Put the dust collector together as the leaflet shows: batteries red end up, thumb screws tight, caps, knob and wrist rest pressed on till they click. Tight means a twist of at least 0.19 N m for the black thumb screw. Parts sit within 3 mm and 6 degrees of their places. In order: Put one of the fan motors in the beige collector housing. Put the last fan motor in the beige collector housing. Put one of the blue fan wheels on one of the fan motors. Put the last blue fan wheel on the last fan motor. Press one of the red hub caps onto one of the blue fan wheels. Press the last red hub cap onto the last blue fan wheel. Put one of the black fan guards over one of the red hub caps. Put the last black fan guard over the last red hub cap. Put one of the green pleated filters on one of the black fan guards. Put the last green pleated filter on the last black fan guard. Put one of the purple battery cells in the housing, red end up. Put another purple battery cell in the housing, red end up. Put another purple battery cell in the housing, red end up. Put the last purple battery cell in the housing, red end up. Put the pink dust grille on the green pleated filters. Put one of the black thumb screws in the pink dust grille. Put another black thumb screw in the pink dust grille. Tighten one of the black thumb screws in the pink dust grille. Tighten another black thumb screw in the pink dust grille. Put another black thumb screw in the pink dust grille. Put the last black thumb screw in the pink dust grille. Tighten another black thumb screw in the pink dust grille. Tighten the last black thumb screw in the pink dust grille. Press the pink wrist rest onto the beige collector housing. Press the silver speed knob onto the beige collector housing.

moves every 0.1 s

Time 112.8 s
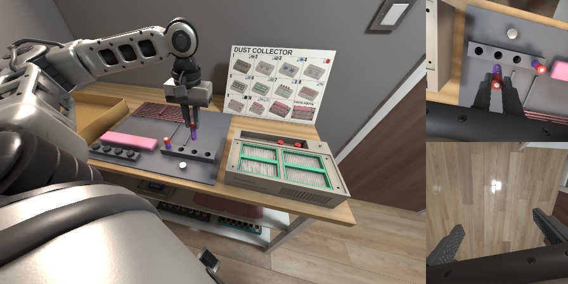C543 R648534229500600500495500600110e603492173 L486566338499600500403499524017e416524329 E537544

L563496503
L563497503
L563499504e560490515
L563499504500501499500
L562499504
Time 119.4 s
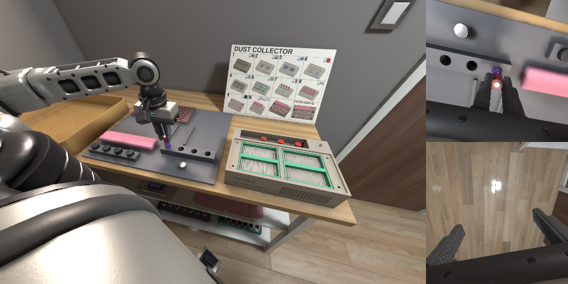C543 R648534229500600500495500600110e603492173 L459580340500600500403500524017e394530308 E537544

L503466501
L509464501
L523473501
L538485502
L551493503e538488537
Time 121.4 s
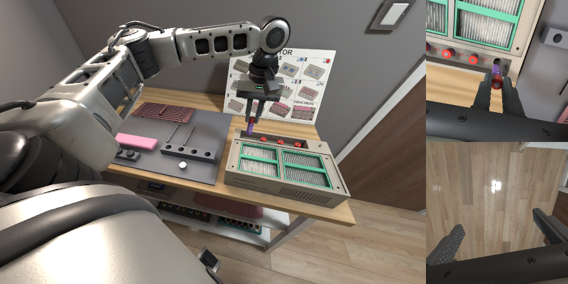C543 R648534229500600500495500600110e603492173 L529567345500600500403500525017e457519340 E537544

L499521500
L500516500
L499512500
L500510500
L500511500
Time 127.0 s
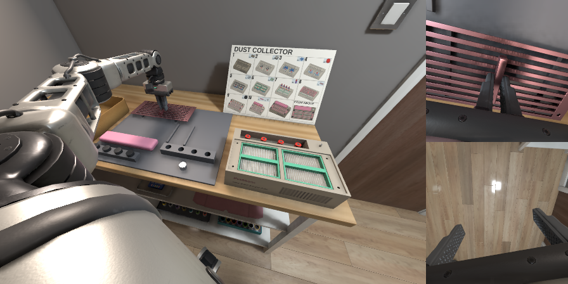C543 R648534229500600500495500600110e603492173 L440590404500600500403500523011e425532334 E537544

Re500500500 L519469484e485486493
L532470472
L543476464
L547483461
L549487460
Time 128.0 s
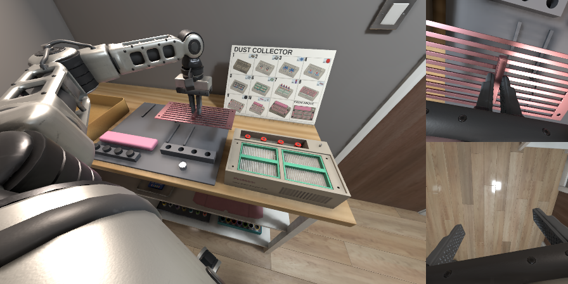C543 R648534229500600500495500600110e603492173 L485574367500600500403500524011e421525332 E537544

L550499458
L551500459
L551501459e534494512
L550501459
L550501459
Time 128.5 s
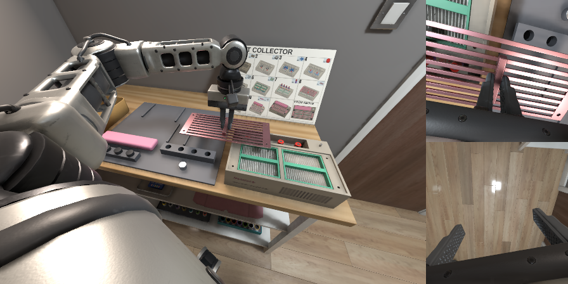C543 R648534229500600500495500600110e603492173 L512574345500600500403500524011e438523338 E537544

L550501459
L550501459
L549501459e551497501
L548501460500501500500e554494496
L546501463
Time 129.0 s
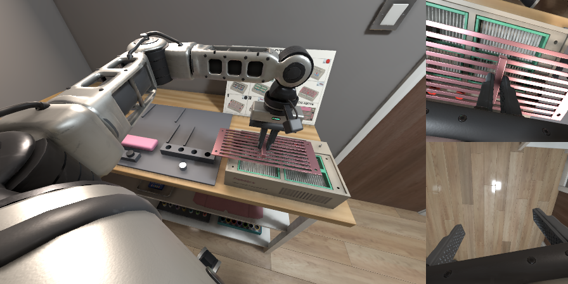C543 R648534229500600500495500600110e603492173 L538575323499600500403499525011e465522340 E537544

L537501470
L526500479
L513500489
hold
hold
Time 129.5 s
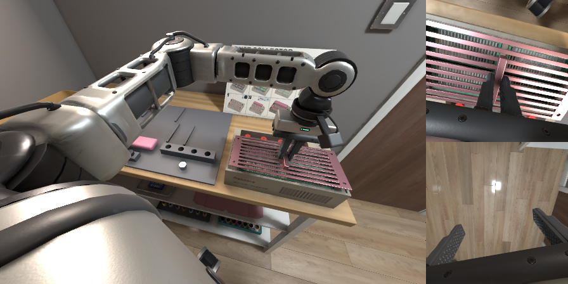C543 R648534229500600500495500600110e603492173 L547575316500600500403500525011e479522337 E537544

hold
hold
L500500500501500499500
L501502501503500497500
L501503501503500497500
L501503500502500498500
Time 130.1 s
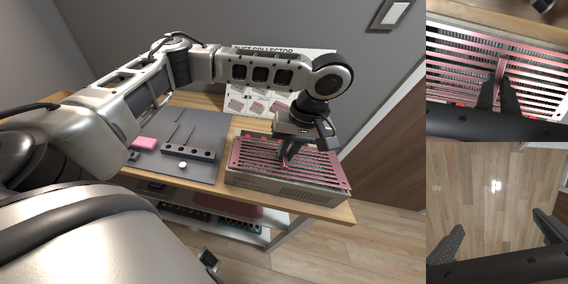C543 R648534229500600500495500600110e603492173 L548576316503600503403502525011e478522337 E537544

L500503500
hold
L498501501
L498501501501500500500
L498502500501500501500
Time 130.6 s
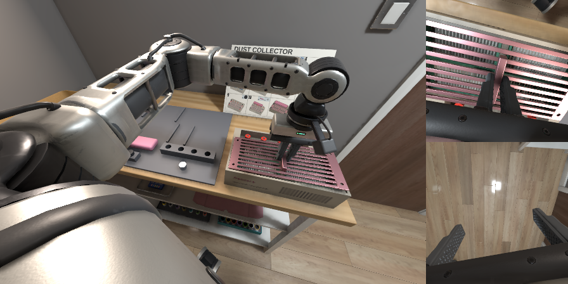C543 R648534229500600500495500600110e603492173 L547578316504600504403502525011e477523337 E537544

L499502500501500502500
L500501498
L500501497500500501500
L500501497498500501500
L500502499497500501500
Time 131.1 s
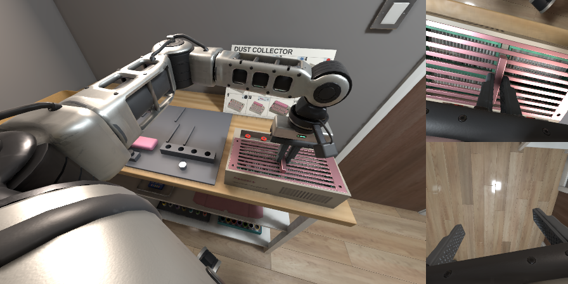C543 R648534229500600500495500600110e603492173 L547579315501600504403500525011e478523337 E537544

L500502499497500501500
L500502499497500501500
L501501500
L501500501499500500500
hold
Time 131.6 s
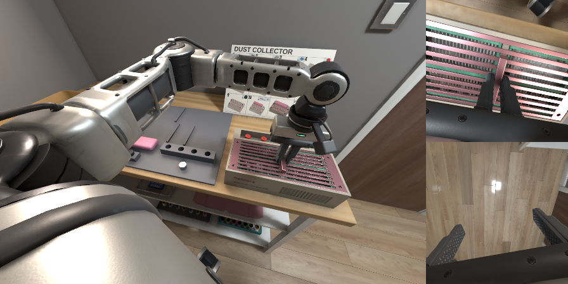C543 R648534229500600500495500600110e603492173 L547579316500600500403500525011e478524337 E537544

hold
hold
L500501500500500500513
hold
hold
hold
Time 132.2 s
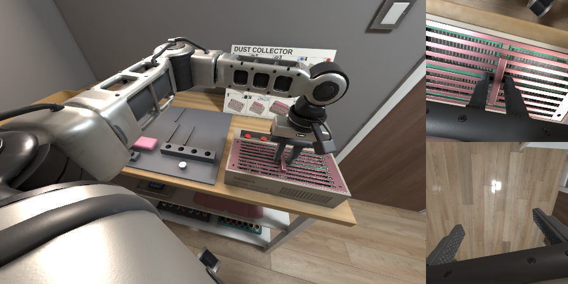C543 R648534229500600500495500600110e603492173 L547580316500600500403500525024e478524337 E537544

L500493500
L500481500
L494475501500501500500
L485479502500503500500
L471489504500506500500e470492507
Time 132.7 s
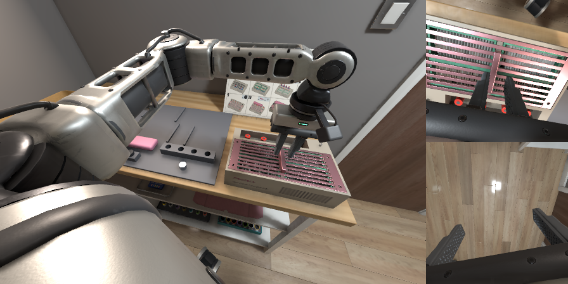C543 R648534229500600500495500600110e603492173 L544571316500600500404500527024e476521338 E537544

L456497507500508500500
L445503508500510500503
L441506509500511500500
L439506509499511501500
L439505508499511501500
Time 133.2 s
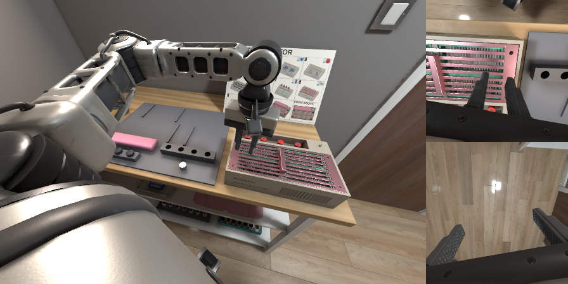C543 R648534229500600500495500600110e603492173 L517573320501600500410501543027e447523340 E537544

L439505508500511501500
L439506509500511501500
L439506509500512501503
L439506509500512501500
L439505509500512501500
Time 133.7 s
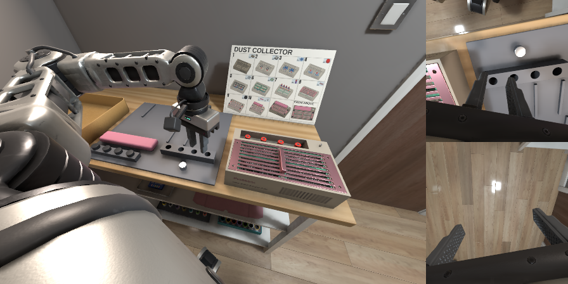C543 R648534229500600500495500600110e603492173 L485575325500600500421500561030e413527327 E537544

L439505509500511501500
L439505509500511500500
Re500500500 L439505509500511500500e458508441
L439506509500512501504e467509442
L439506509500512501500e476507445
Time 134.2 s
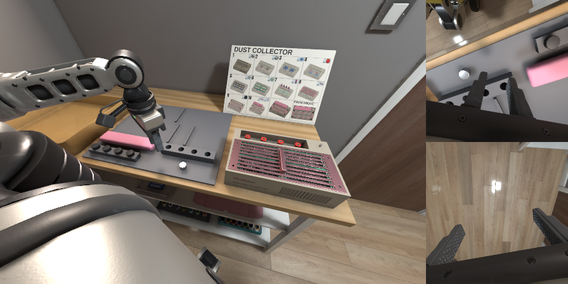C543 R648534229500600500495500600110e603492173 L452578330501600500435500576034e388531297 E537544

L442507508500511501500e482505449
L449510508500510501500e488504459
L462515507500508501500e493501472
L476520504e497502484
L489518502e498500492
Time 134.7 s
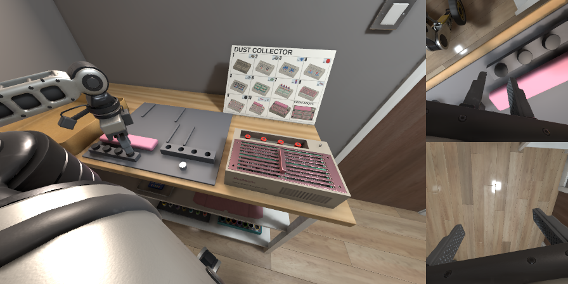C543 R648534229500600500495500600110e603492173 L429585333500600499448501585034e382533278 E537544

L496509501
L499502500
hold
hold
L495503498
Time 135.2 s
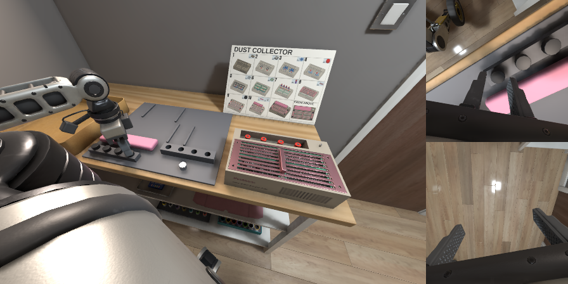C543 R648534229500600500495500600110e603492173 L428587333500600500448500585034e382532277 E537544

L491507496
L493511496
L498511498500501500494
L500507500
L500503500500500500484
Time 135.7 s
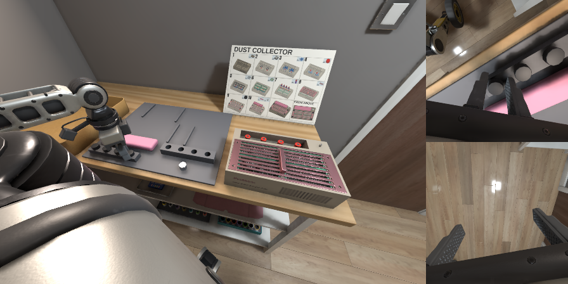C543 R648534229500600500495500600110e603492173 L425592332500600500448500586023e382532275 E537544

hold
L500498500
L500487500
L503476500e500503501
L512475499
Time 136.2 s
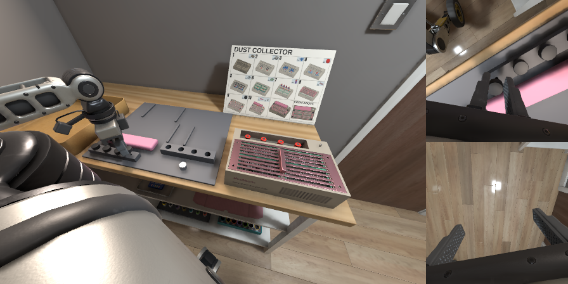C543 R648534229500600500495500600110e603492173 L426585332500600500448500585023e382532275 E537544

L524480499
L541486498
L554491496
L560494495
L562494495
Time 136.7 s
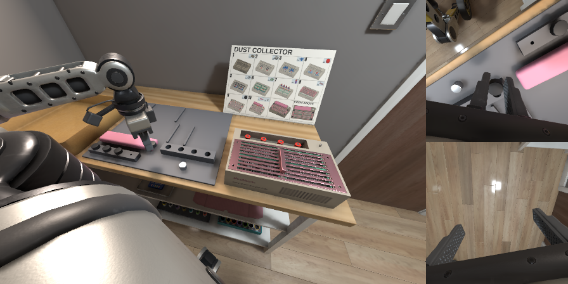C543 R648534229500600500495500600110e603492173 L451579330499600500448500585023e386530294 E537544

L562494495
L562494495500500499500
L562494495
L562494495e554493550
L562494495e557489544
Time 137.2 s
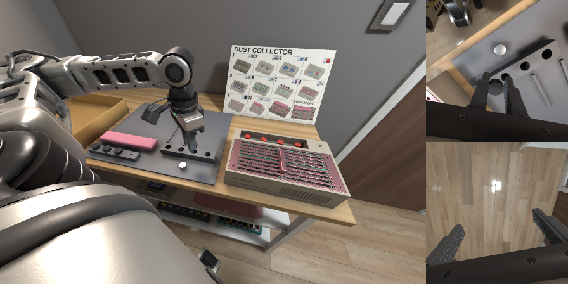C543 R648534229500600500495500600110e603492173 L484576327499600500448500586023e410528325 E537544

L562493495e561489537
L562494495
L562494495
L562494495
L562494495
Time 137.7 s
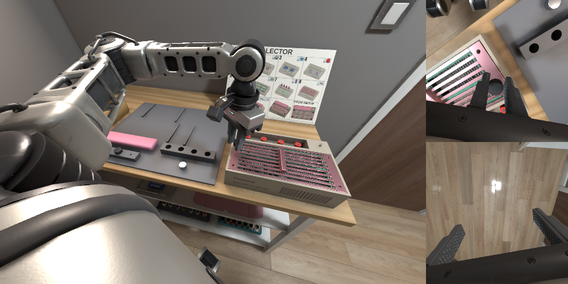C543 R648534229500600500495500600110e603492173 L517572324499600500448500585023e444523339 E537544

L562494496500501499500
L562494496e561492497
L562494496
L563495496
L563497496
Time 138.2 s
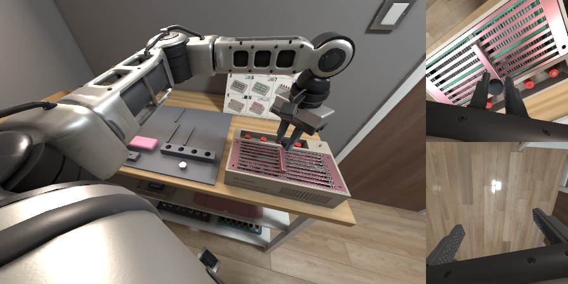C543 R648534229500600500495500600110e603492173 L550570322499600499449500586023e477520337 E537544

L562499496
L561501496
L558503497
L548503498
L535503499
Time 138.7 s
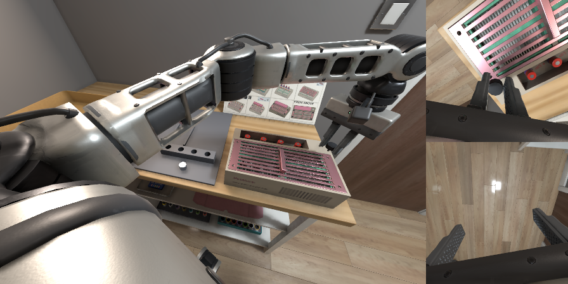C543 R648534229500600500495500600110e603492173 L579570319499600499449500586023e506521321 E537544

L518502501
L506502502
hold
hold
L496505499
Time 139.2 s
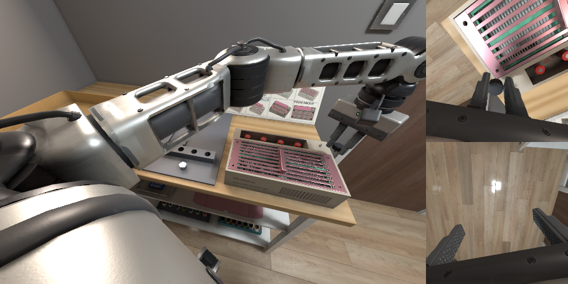C543 R648534229500600500495500600110e603492173 L582571319500600500449500586023e510522316 E537544

L492510496e492501509
L493511497
L496508498
L499505499
L500502500
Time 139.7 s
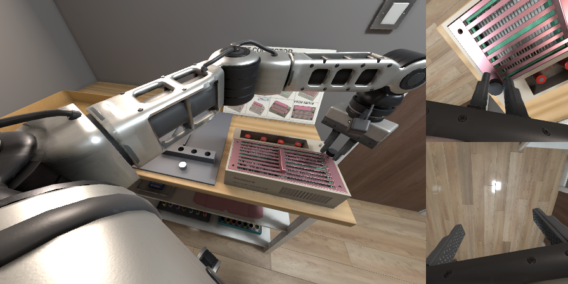C543 R648534229500600500495500600110e603492173 L580575318500600500449500586023e508523319 E537544

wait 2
L500501500
L500504500
L500506500
L500506500
L500506500
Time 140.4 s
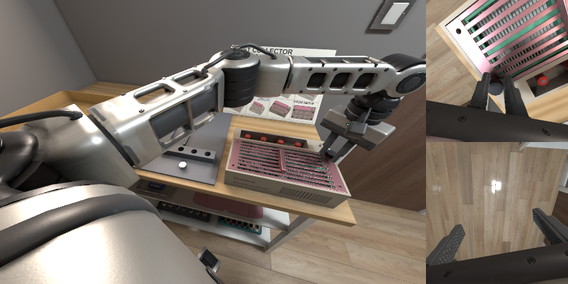C543 R648534229500600500495500600110e603492173 L580577318500600500449500586023e508524319 E537544

L500505500
L500503500
hold
hold
L500501500500500500510
L500501500500500500509
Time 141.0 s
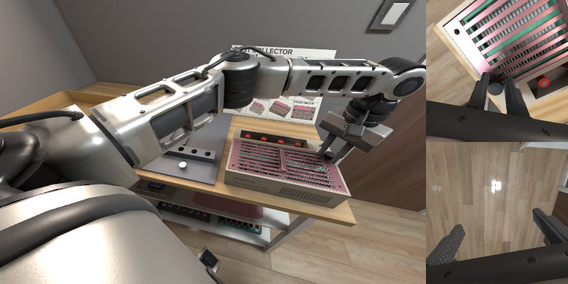C543 R648534229500600500495500600110e603492173 L580578318500600500449500586033e508525319 E537544

hold
L500500500
L500496500
L498486500
L492477501
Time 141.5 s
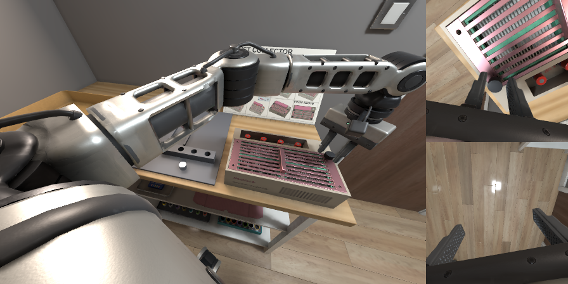C543 R648534229500600500495500600110e603492173 L579575318500600500449500586032e507524320 E537544

L479478503
L465485504
L452494506e454494531
L443501507
L438504507
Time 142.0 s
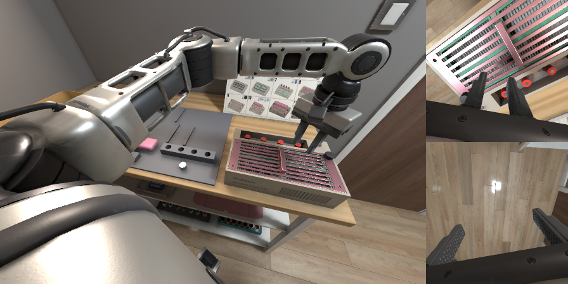C543 R648534229500600500495500600110e603492173 L556570321501600500449500586032e488520333 E537544

L437505506
L438505506
L438505507e439503511
L438505507e440501505
L438505506
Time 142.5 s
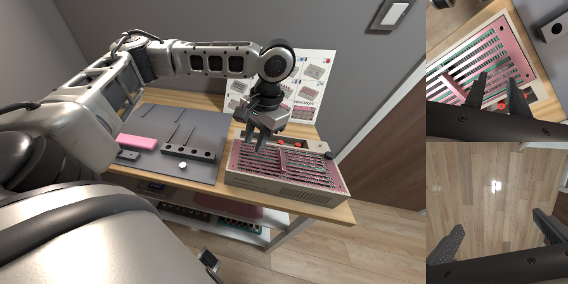C543 R648534229500600500495500600110e603492173 L524573324501600500449500586032e456522340 E537544

L438505506
L437504507
L437504507
L438505507500500501503
L438505507
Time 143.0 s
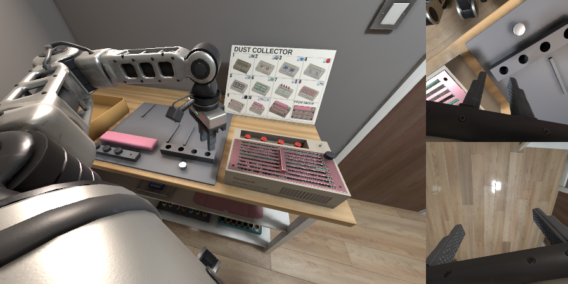C543 R648534229500600500495500600110e603492173 L491575328501600500449500586035e422526333 E537544

L438505507
L438505507
L438504507
L438504507
L439504507e464507443
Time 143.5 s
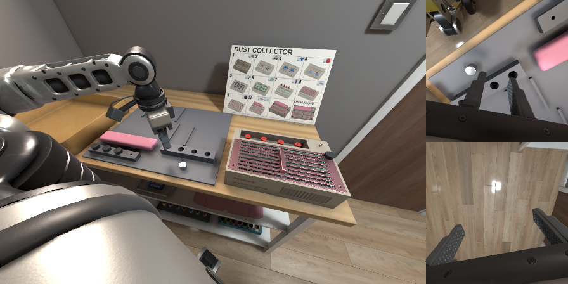C543 R648534229500600500495500600110e603492173 L458577331500600500449500586035e393529307 E537544

L439504507e473509445
L439505507500499500500e478509446
L439505507e484505450
L440506506e490503458
L448508506e494501468
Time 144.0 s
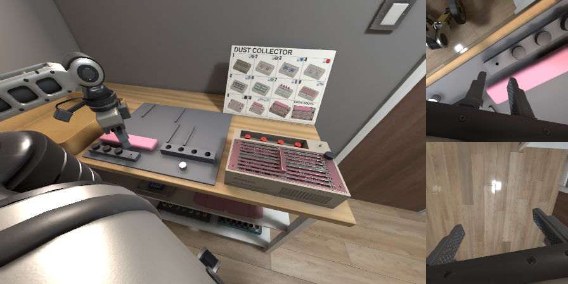C543 R648534229500600500495500600110e603492173 L426580335501600500448501585035e382532280 E537544

L459512505e497501478
L474517503e499502487
L486519501500500501500
L495512501
hold
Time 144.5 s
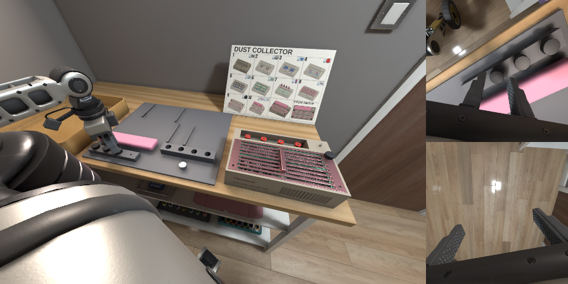C543 R648534229500600500495500600110e603492173 L416587336500600500448500585035e382533273 E537544

hold
L500500500
L500502500
L501506500
L501510500
